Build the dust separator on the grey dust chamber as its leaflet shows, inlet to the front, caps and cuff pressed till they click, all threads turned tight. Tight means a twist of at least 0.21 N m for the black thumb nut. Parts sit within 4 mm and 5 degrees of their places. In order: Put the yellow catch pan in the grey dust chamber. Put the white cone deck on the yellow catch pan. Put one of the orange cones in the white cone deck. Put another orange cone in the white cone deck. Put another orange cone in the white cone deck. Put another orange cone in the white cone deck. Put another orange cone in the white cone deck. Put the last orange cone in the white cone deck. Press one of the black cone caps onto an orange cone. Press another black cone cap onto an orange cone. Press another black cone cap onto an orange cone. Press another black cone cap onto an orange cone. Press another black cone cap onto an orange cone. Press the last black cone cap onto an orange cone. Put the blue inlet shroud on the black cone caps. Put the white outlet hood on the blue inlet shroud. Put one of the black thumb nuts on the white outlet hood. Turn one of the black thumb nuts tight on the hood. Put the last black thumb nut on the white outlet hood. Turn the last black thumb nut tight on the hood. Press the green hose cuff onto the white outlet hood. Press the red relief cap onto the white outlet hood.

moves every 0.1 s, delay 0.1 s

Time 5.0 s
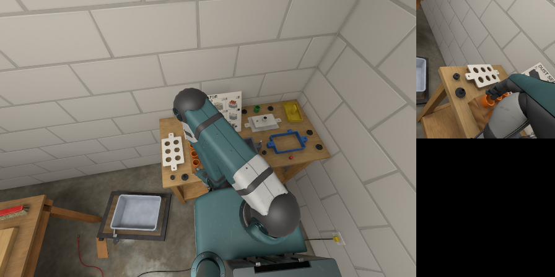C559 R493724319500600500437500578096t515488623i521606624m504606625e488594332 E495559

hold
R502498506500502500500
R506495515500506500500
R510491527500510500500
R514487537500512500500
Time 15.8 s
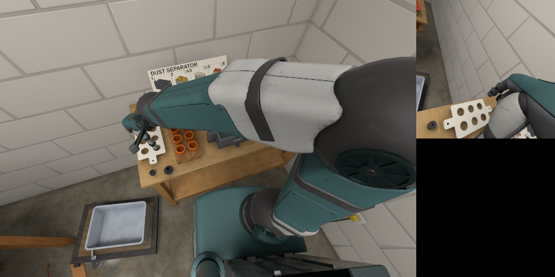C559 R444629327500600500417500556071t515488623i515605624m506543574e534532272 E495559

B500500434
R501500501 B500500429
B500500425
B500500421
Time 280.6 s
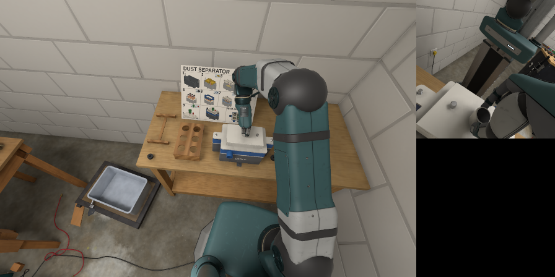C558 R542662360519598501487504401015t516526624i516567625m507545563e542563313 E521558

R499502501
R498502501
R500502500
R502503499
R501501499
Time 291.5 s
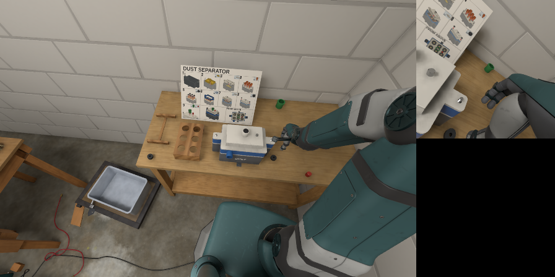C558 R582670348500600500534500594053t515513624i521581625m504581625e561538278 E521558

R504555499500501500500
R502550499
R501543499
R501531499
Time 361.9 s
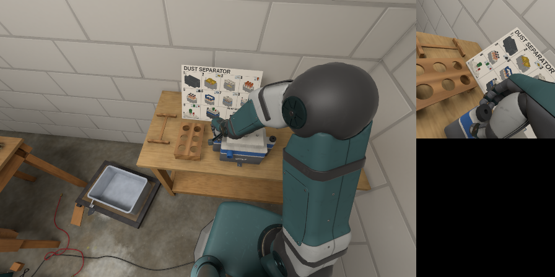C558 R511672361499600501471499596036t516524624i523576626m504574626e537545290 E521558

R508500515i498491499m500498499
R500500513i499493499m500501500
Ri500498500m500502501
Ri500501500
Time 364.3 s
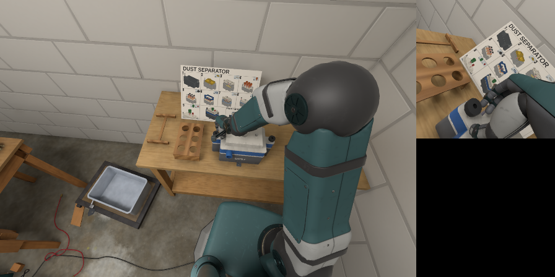C558 R514672365500600500474500596031t516523624i521571625m504568625e538545292 E521558

hold
Ri500502500
Rt500497500i500504500m500503500
R499500500500497498500
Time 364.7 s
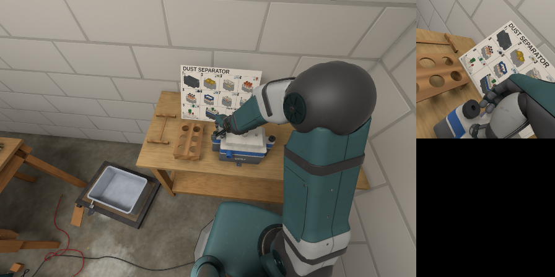C558 R514672365500600500474500597032t515523624i521570625m504570625e538546292 E521558

R497500499501495497500
R495500499502492495500
R494500498502490494500
R494500497503488493500
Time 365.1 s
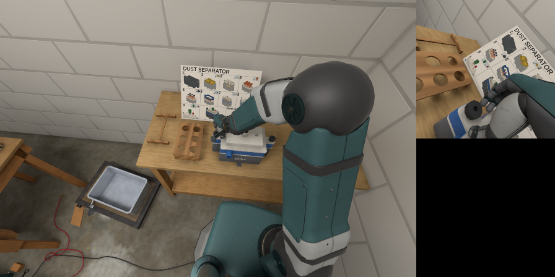C558 R513672365505600502465500594038t515520624i521573625m504573625e537546292 E521558

R493500496504486492500
R492500496504486492500
R492500496504487493500
R494500497504488494500
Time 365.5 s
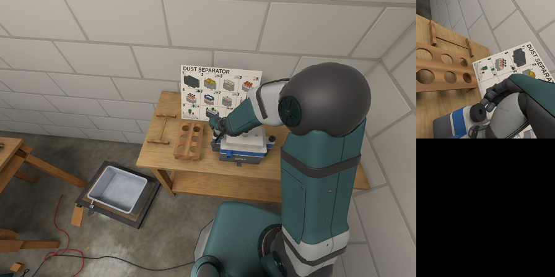C558 R510672364515598509448500585038t515520624i521573625m504573625e536546292 E521558

R495500497504490494500
R496500497503492496500
R497500498502495497500
R498500499
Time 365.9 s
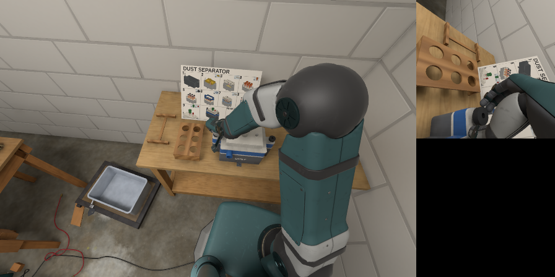C558 R509672363521596517437500578038t515520624i521573625m504573625e535545291 E521558

R499500500501499500500
hold
R500500499500500500500t500506500i500495500m500496500
hold
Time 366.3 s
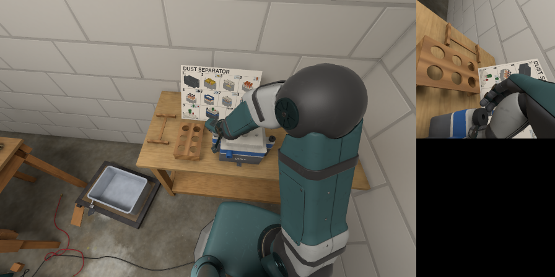C558 R508672363521596518436499577038t515520624i521573625m504573625e534545291 E521558

Ri500495500m500496500
Rt500504500i500495500m500496500
Rt500499500i500495500m500496500
Ri500495500m500496500
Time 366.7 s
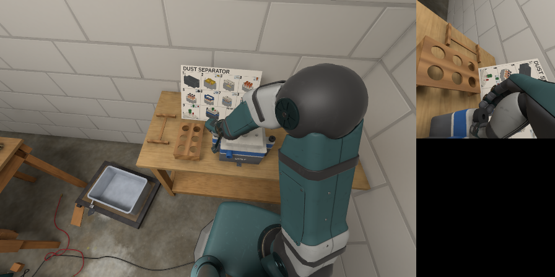C558 R508672363521596518436500577026t515526624i521567625m504568625e534545291 E521558

Ri500499500m500496501
Rm500496501
Rm500495500
Rt500511498i500492498m500497498
Rt501520495i499485496m500495497
Rt502529490i499480493m500492495
R501500500499501501500t502520494i499486495m500493497
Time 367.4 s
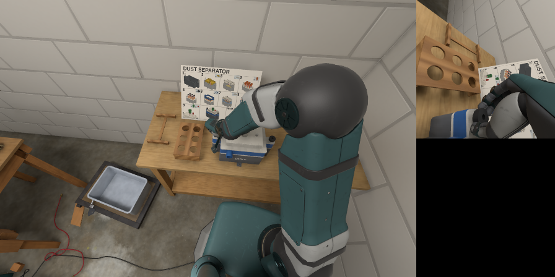C558 R508672363521596518436500577022t515527624i521563626m504564625e534545291 E521558

R501500501498504502500
R501500501497507504500t501521493i499484494
R502499502496510506500t502524492i499482494m501492497
R502499502495512507500t502527490i499481493m501491496
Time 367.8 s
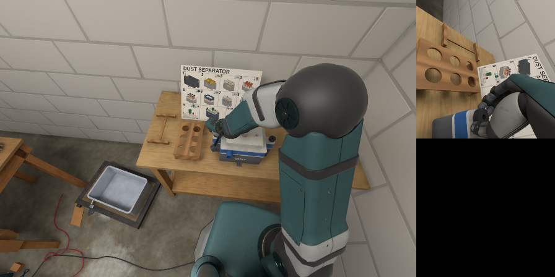C558 R508672363518598513441500581021t515527624i521563625m504564625e535545291 E521558

R502500502495513508500
R503500502495514509500t504527490
R503499502496515509500
R504500502496515510500
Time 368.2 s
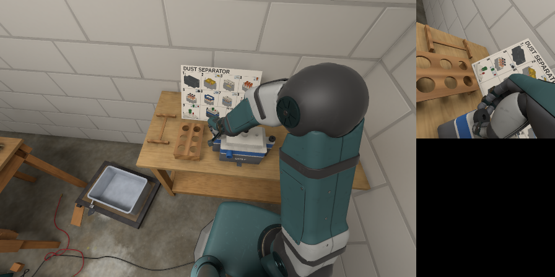C558 R508672363508600504457500591020t512528624i522562625m504564624e535546291 E521558

R504500502496516510500
R504500502497515510500t509527490
R505500502498515510500
R505500501498515510500
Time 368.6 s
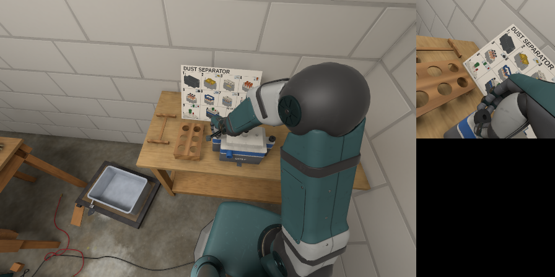C558 R508672364494600499477500597019t510528623i522560625m504565624e536546292 E521558

R505500501498516511500t512527490i498484493m500489497
R505500501499515511500
R505500501499513509500
R505500501500510508500
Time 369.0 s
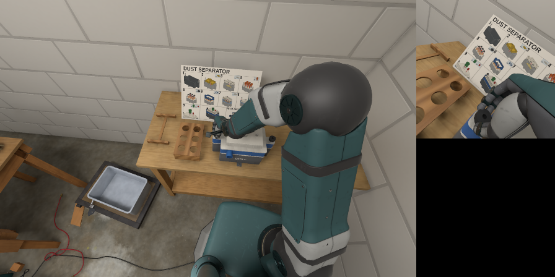C558 R508672364480598500497500600019t511529623i522560625m504565625e537546292 E521558

R505500500500508506500t512527490
R504500500500505504500
R504500500500503502500
hold
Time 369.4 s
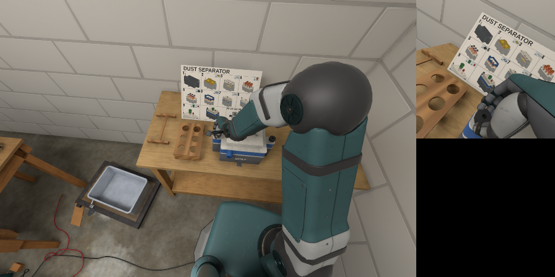C558 R509672364473596502505500600019t512528624i522560625m504565625e537546292 E521558

Rt512527490
hold
Rt506514496i499492497m500494498
Rt499500500i500499500m500500501
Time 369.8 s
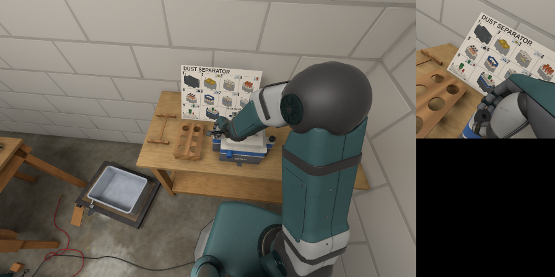C558 R509672364473596502506499600019t514528624i522560625m504565625e537546292 E521558

Rt499498500i500502500m500502500
Rt499496500i500504500m500504500
Rt501492500i500511500m500509500
Rt502492500i499512499m500508500
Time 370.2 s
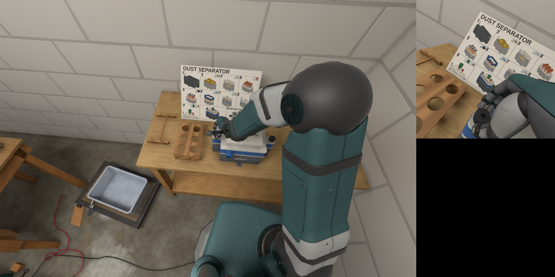C558 R509672364473596502506500600026t513525624i522565625m504568625e537546292 E521558

Rt502496500i498510499m500504500
Ri499503500
R500500501500499499500
R500499501500496496500i500498501
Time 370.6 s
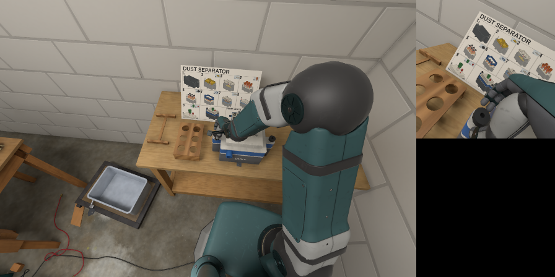C558 R509672364473596502507500600040t514519624i521575625m504574625e537546292 E521558

R499499500500492493500
R498499500500488491500t501501501i500499500
R498500500500486490500
R498500500501485489500
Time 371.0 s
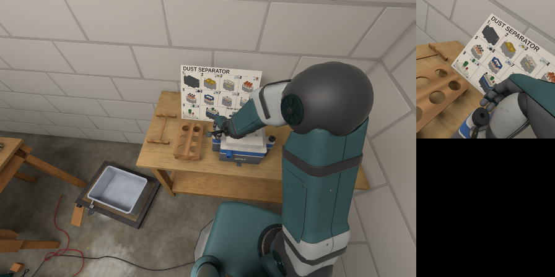C558 R509672364483598499493500600039t515520624i521573626m504574625e537546292 E521558

R498500499502484489500
R498499499503484489500
R498499499503484489500
R498500499504484489500
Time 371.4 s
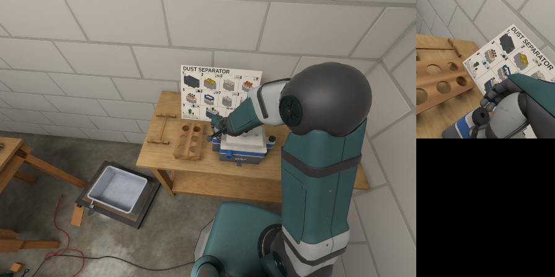C558 R509672364499600500471500596038t515521625i521573625m504574625e536546292 E521558

R498500499504484490500
R499500498505484490500
R499500498506484490500
R499500497506486491500
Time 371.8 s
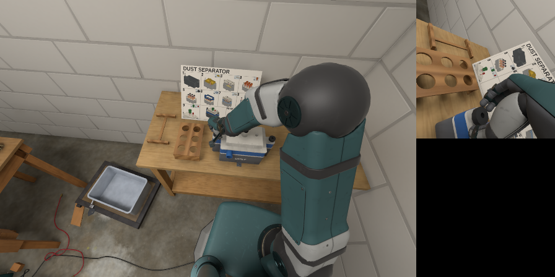C558 R509672363513599508449500586038t515521625i521573625m504574625e535545291 E521558

R499500498505489493500
R499500499503492495500
R500501499502495497500
hold
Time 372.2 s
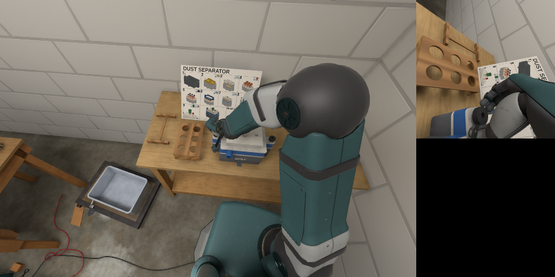C558 R509672363521596517437500578038t515521625i521573625m504574625e535545291 E521558

R500500499
hold
Rt500506500i500495500m500495500
hold
Rt500506500i500495500m500495500
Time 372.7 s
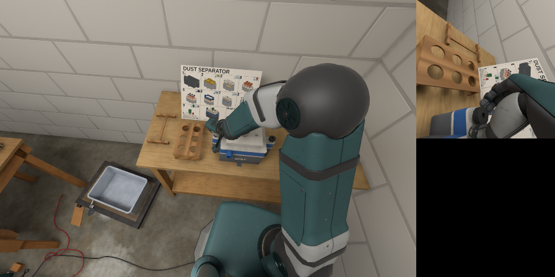C558 R509672363521596518436500577033t515523625i521571625m504572625e535545291 E521558

Rt500505500i500495500m500495500
Rt500505500i500499500m500495500
Rt500505500m500495500
Rt500501500i500498500m500499500
Rt501512496i500490497m500497498
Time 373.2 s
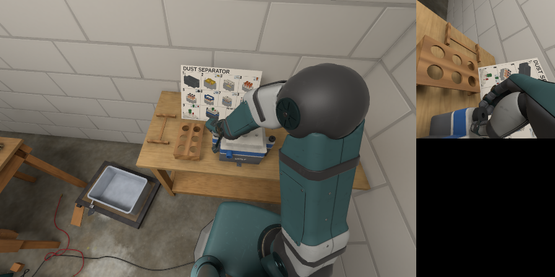C558 R509672363521596518436500577023t515529625i521568626m504566626e535545291 E521558

Rt502522492i499483495m500493497
Rt503530488i499479493m500490496
R500500500499501501500
R500499501498504502500i499479493
R501499501497507504500
R501499502496510506500
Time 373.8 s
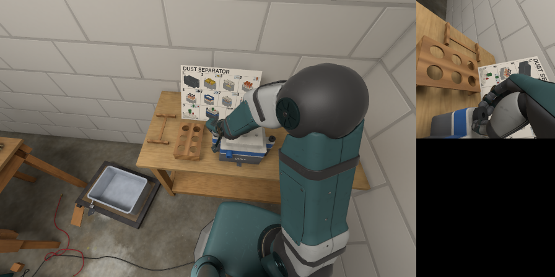C558 R509672363520597516438500579020t515530624i521566625m504564625e535545291 E521558

R501499502495512507500
R502499502495513508500
R502499502496514509500
R502499502496515509500
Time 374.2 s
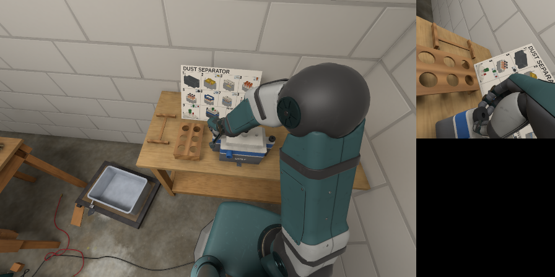C558 R509672363512599507451500587020t512530624i522565625m504564624e535545291 E521558

R503499502496515510500t509529488
R503499502496515510500
R504499502497515510500
R504500502498515510500t513529488i498483494
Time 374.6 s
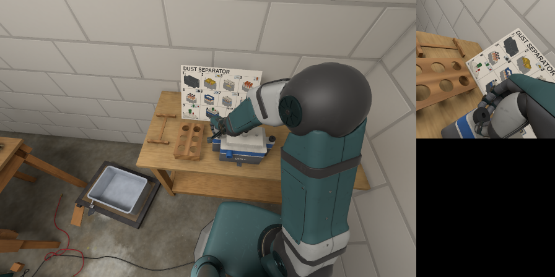C558 R509672363499600500471500596019t509530624i522564625m504565624e536546292 E521558

R504500502498515510500
R505500502498515510500t516530488
R505500501499514510500
R504500501500513509500t518530489
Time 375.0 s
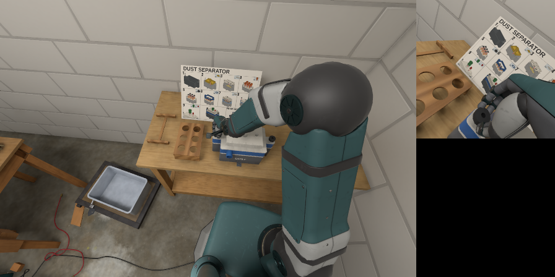C558 R509672364485599498491500600019t507530623i522563625m504565625e537546292 E521558

R504500501500511508500
R504500501500508506500t520530488i498482493
R503500501500505504500
hold
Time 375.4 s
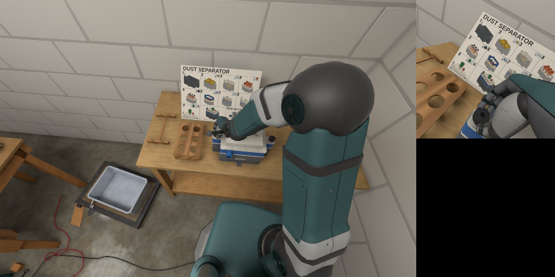C558 R509672363474597501505500600019t507531623i523564625m504565625e537546292 E521558

Rt521530488
Rt522530487
hold
Rt512516496i498490497m500495499
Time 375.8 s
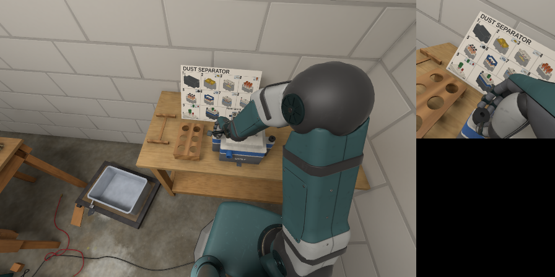C558 R509672363473596502506500600019t508531623i523564625m504565625e537546292 E521558

Rt499500500i500499500m500499500
Rt499498500i500502500m500502500
Rt500496500i500504500m500504500
Rt504490500i500510500m500510500
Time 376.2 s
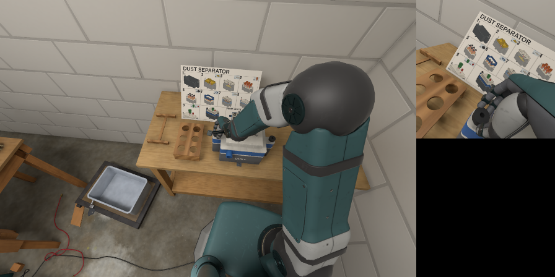C558 R509672364473596502507500600022t506529624i523565626m504566625e537546292 E521558

Rt507490500i499509499m500508500
Rt507493501i498505500m500504501
Rt505498501
Rt503501500m501499500
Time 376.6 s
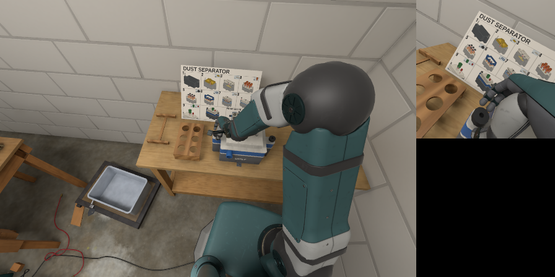C558 R510672364473596502507500600040t512519624i522574625m504574625e537546292 E521558

Rt502502500
hold
hold
R501489500500500500500t500488500i500512500m500512500
R503479502500501500500t500484500i500516500m500516500
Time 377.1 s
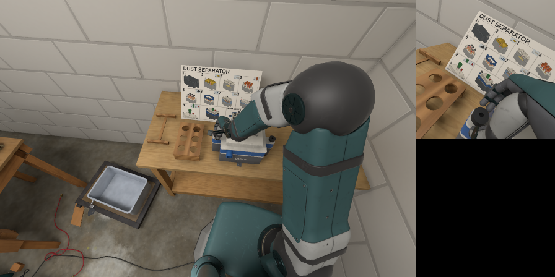C558 R510672364473596502507500600038t515520624i521574626m504573625e537546292 E521558

R512471508500503500500
R523471517500506500500
R534479526500509500500
R541489531500511501500
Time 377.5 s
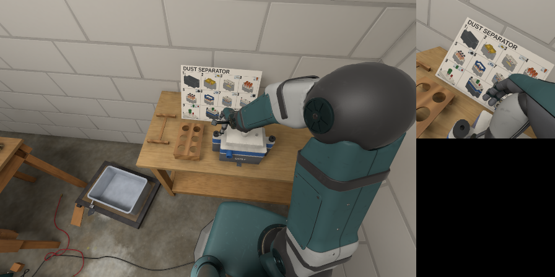C558 R516660369473596504513500599069t515505624i521589626m504589625e541541286 E521558

R545498533500512501500
R547502533501512501500
R548506533501511501500
R548508533501511500500
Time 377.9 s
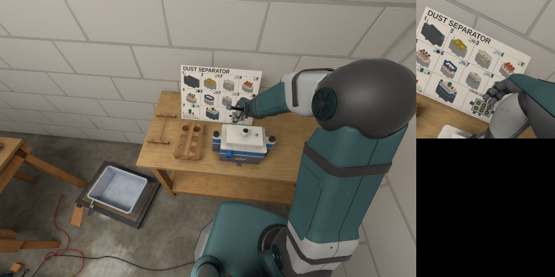C558 R534660382472596509530500595070t515505624i521589626m504589625e546543290 E521558

R548509533500510500500
R548510533501510500500
R548511533501510501500
R547512533501509501500
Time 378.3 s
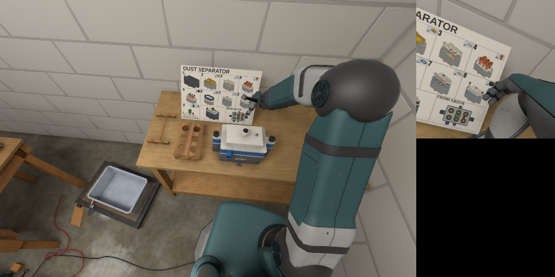C558 R552664396473595513543500590070t515505624i521590626m504589625e553550300 E521558

R547512533501508500500
R547512532501508500500
R547512532501508500500
R547513532502508501500
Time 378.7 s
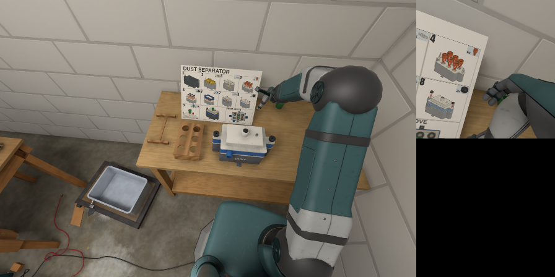C558 R571668410473595516554501584070t515505624i521590626m504589625e560559309 E521558

R546514532502507500500
R546515532501507500500
R546516532501507501500
R545517532502507501500
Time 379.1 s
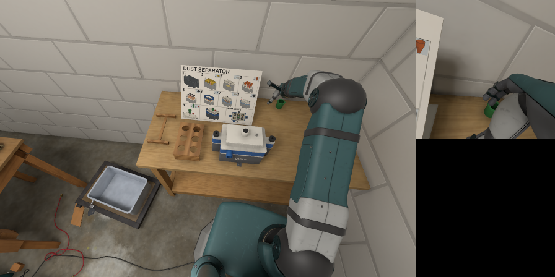C558 R590674423474595519562501578070t515505624i521590626m504589625e568572318 E521558

R544520531502506500500
R542523530501505500500
R535527526501504500500
R528528520501503500500
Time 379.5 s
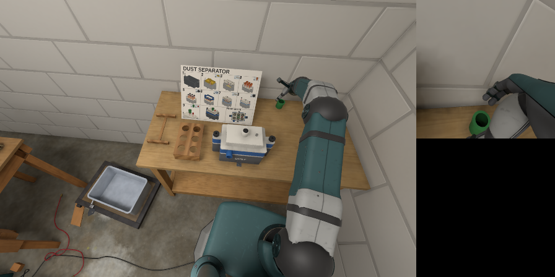C558 R607682436475594522568501573070t515505624i521590626m504589625e576593325 E521558

R516526511
R506521504
R501512501
hold
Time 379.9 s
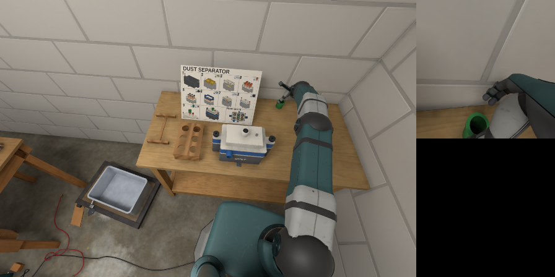C558 R612692440475594523570501572070t515505624i521590626m504589625e579612328 E521558

hold
hold
R500509498t500506500i500496500m500495500
R499517496
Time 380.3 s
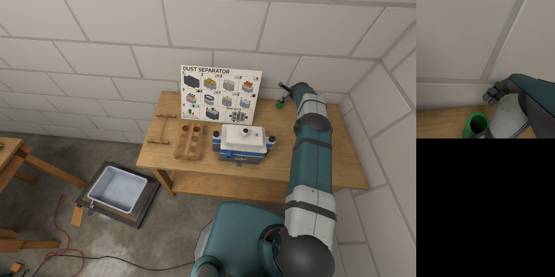C558 R612693440476594523570500572069t515505624i521589626m504589625e579612328 E521558

R500520497i500496500m500495500
R500515499t500501500i500501500m499500500
R500510499t500507500i500496500m500498500
Rt500501500i500498500m500499500
